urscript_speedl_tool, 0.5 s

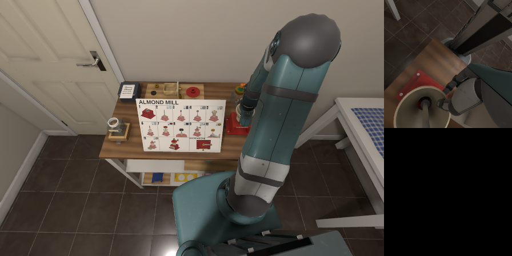R 260 704 494, 6 80 59, -8 60 -80, 5, tips 17 33 124, 18 61 125, 6 44 65. Base. Head -12 58. Camera 1703, 0 85 52, 100 0 0

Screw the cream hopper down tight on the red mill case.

speedl(in_tool([0.015, 0.003, -0.005, 0.02, -0.24, -0.32]), a=5)
rq_move(236)
set_thumb([-0.002, 0.003, 0.001])
set_index([-0.002, -0.002, 0.001])
set_middle([0.000, 0.002, 0.006])
set_base([0.000, 0.000, 0.000])
set_head([0.00, 0.00])
